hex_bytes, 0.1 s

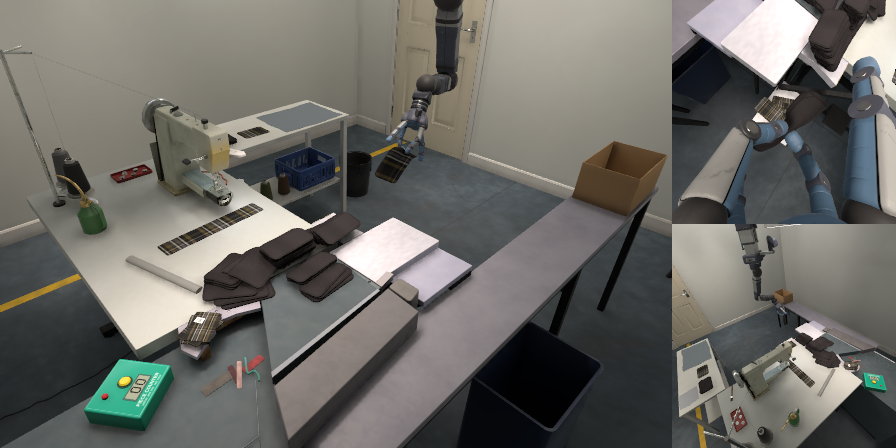R 249 662 1522, -30 79 -54, -63 26 73, 1, tips 0 -5 145, 98 0 142, 0 12 144, -89 0 145. Base. Camera 1621, 0 54 84, 100 1 0

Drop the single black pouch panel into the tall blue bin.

800800800800800800FFF80080080080080080080080080080080080089A93C837
